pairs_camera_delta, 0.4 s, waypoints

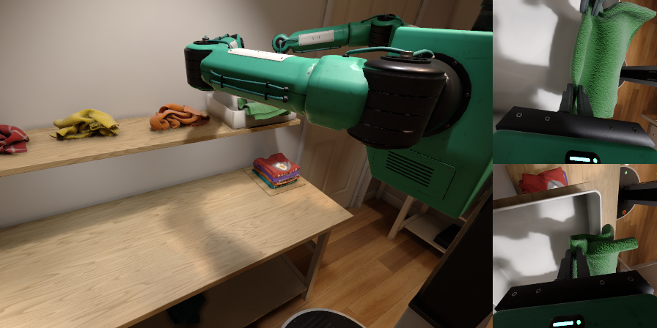R 126 -290 1067, -8 94 33, 52 32 -79, 8. L 4 -258 1003, 27 81 51, 51 33 -80, 9. Base. Camera 757, 7 -86 -51

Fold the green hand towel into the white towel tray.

R: position x=-10 y=+6 z=+22 rotation rx=-0.2 ry=+0.2 rz=+0.0 grip=-3 | L: position x=-10 y=+6 z=+22 rotation rx=-0.4 ry=+0.0 rz=-0.1 grip=-4 | base forward=+0 left=+0 turn_left=+0.0
